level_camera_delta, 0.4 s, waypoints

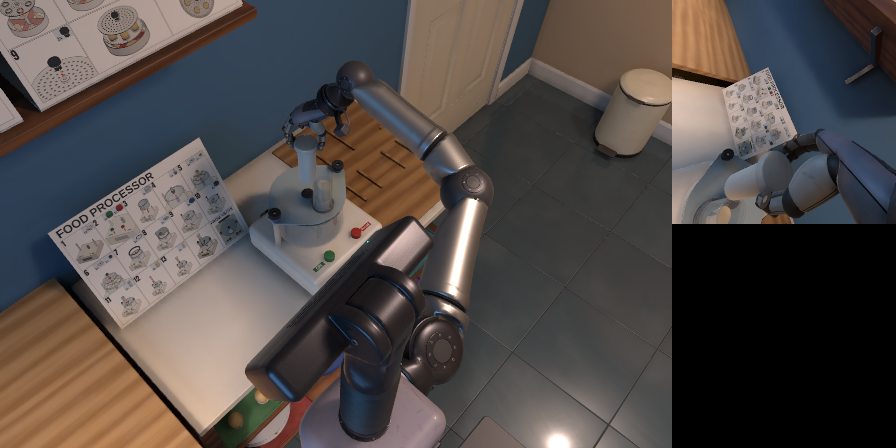R -61 832 847, -1 100 0, -97 0 26, 45, tips 12 10 104, 20 68 105, 5 68 105, -8 36 47. Base. Camera 1257, 0 80 61, 100 0 0

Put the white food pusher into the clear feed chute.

R533504520500497499486t501518497i499491499m500490498r500499501 B500500500
